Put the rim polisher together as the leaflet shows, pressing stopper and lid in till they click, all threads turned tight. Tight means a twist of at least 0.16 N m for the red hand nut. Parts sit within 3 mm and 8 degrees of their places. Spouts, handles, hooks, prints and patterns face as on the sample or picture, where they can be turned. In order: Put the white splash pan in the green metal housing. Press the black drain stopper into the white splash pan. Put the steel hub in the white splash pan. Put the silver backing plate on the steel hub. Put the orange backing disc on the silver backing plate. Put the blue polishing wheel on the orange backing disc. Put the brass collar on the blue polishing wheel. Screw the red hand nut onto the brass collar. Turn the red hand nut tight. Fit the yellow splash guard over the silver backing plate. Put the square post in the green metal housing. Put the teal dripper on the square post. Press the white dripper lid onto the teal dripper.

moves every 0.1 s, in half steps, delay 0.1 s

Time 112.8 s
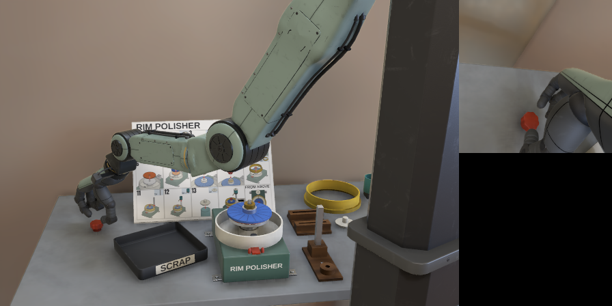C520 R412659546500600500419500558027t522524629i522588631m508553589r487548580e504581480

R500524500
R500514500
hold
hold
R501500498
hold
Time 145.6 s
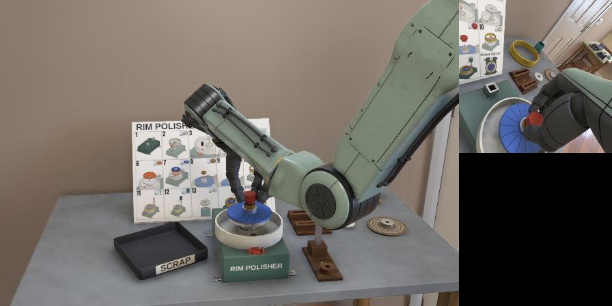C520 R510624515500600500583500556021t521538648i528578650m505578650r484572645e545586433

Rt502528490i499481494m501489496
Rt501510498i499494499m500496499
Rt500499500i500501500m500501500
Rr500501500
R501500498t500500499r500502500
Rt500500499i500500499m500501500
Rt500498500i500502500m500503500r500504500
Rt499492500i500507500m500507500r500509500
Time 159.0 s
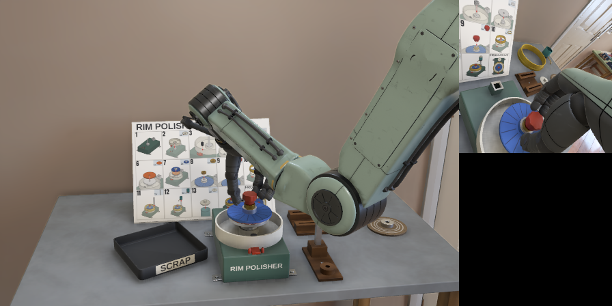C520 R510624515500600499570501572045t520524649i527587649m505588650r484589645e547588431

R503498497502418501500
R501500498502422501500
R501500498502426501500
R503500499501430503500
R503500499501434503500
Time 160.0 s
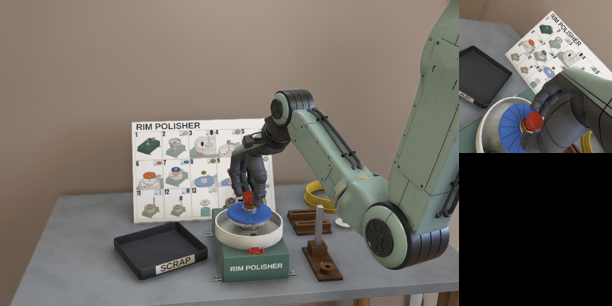C520 R511624514500600500443500582045t520524649i527587649m505588650r484589645e567595418

R502500501500434500500
R502498501499432502500
R502500501499430502500
R502500501499450502500
hold
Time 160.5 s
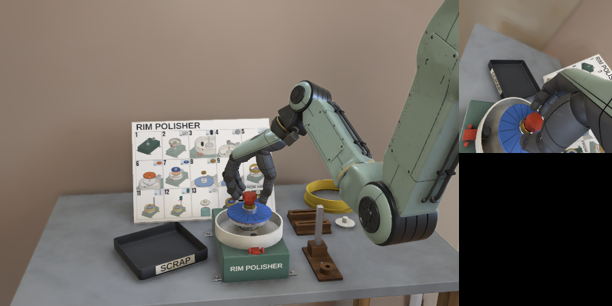C520 R511624514500600501405499531045t520524649i527587649m505588650r484589645e567592430

R500498500498496499500
hold
R500500500t500501500i500501500m500499500r500499500
Rt500505500i500497500m500496500r500496500
Rm500495500r500495500
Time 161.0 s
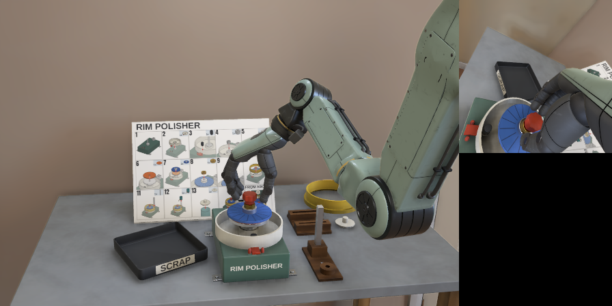C520 R511624514500600500404500527044t520524649i527588649m505588650r484588645e566591432

Rt500505500m500495500r500495500
Rt500504500i500497500m500495500r500495500
Rt500504500i500497501m500495500r500495500
Rt499504500i500497501m500495500r500495500
Rt499504500i500496500m500495500r500495500
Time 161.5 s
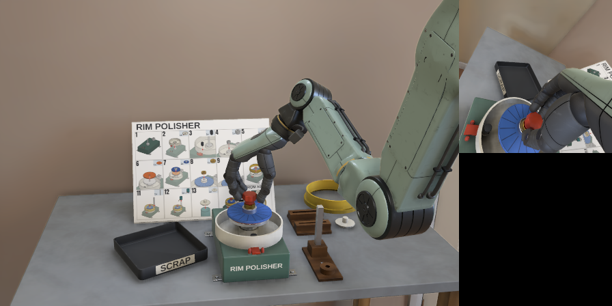C520 R511624514500600500404500527031t520532649i527583650m505580650r484580645e566591432

Rt500504500i500494500m500495500r500495500
Rt500499500i500494500m500500499r500495500
Rt500499500i500497500m500501500r500495500
Rt501512497i500494498m500496498r500497500
Rt502526492i500487495m500491497r500499500
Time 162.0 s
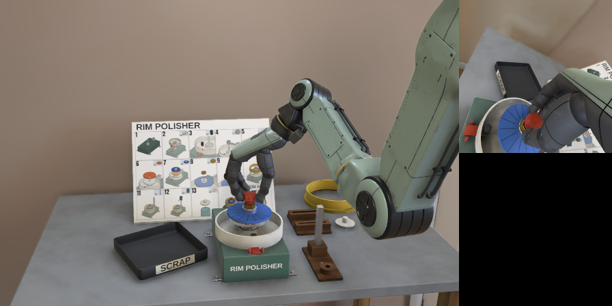C520 R511624514500600500404500527027t519532649i527578651m505578650r484573645e566591433

Rt502526492i500486495
Rt503527491i499485495m501491497
Rt503527491i499484495m501490497
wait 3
R500500500500516500500
R498500499500532500500
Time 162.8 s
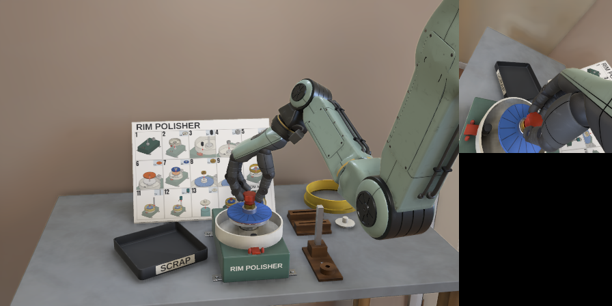C520 R511624514500600500404500529022t520536648i527577650m505577650r484572646e566591432

R498500499500536500500
R500500500500536500500t503531488i499482494m501489496
R498500499500536500500t504535486i499480493m501488495
R498500499501536498500t504538484i499478492m501487495
R500500500501536498500
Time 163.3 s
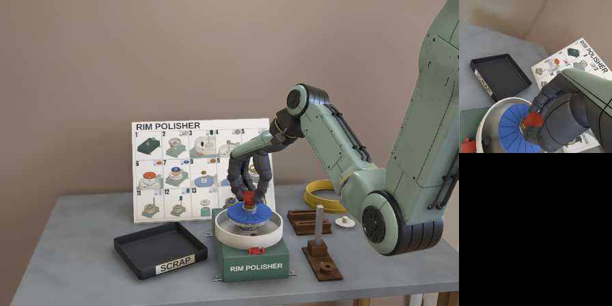C520 R511624514500600500420500560022t520537648i527577650m505577650r484572646e567594425

R498500499502536501500
R498500499502536501500
R499500502500532500500
R499500502500520500500
Rt503535486i500479493
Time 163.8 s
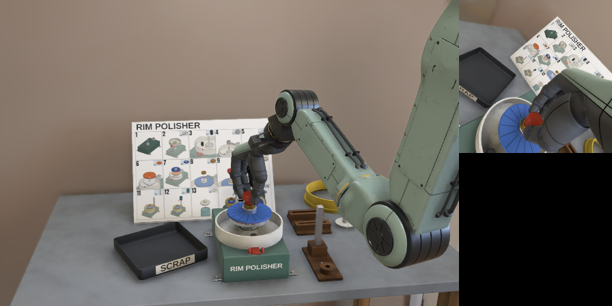C520 R511624514499600500443499582021t520537648i527577650m505577650r484572646e567595419

Rt504535485i500479492
Rt504537484i499478492m501486494
R500500500498502499500
R497500501498514499500
R497500501500528500500t503534486i499479493m501487495
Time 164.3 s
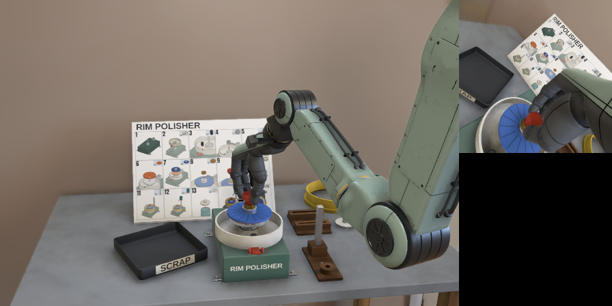C520 R511624514500600500446500584021t520537648i527577650m505577650r484572646e567595419

R500500500500536500500t502528490i500483495m501489496
R499500502500536500500t503532487i500481493m501488495
R499500502500536500500t503535485i499478492m501486494
R497500501500536500500t504538484
R497500501501536498500t504537484
